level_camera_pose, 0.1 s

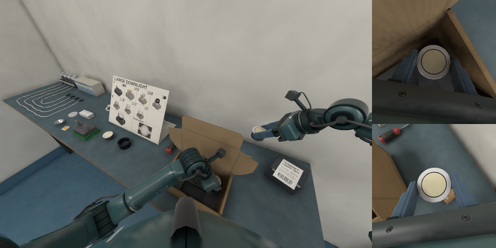R 278 340 344, -43 76 49, 75 0 66, 53. L 113 512 242, 46 88 14, 28 1 -96, 53. Base. Head 0 41. Camera 1374, 0 66 75, 100 0 0
R569585336457576549575500566053 L528628311546588514528501404053 B500500500 E500500

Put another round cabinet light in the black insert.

R569585336457576549575500566049 L529629311545588514528501404049 E500499
